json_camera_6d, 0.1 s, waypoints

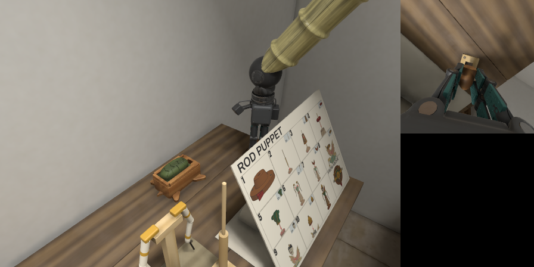R 184 26 817, 4 82 57, 20 -56 80, 27. Camera 587, -4 -82 -57
{"arm": {"position": [0.184, 0.026, 0.817], "rotation": [-0.979, -0.080, 0.186, 0.198, -0.564, 0.802], "gripper": 0.027}}

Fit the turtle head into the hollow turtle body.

{"arm": {"position": [0.116, -0.005, 0.789], "rotation": [-0.992, 0.101, -0.070, -0.115, -0.558, 0.822], "gripper": 0.000}}
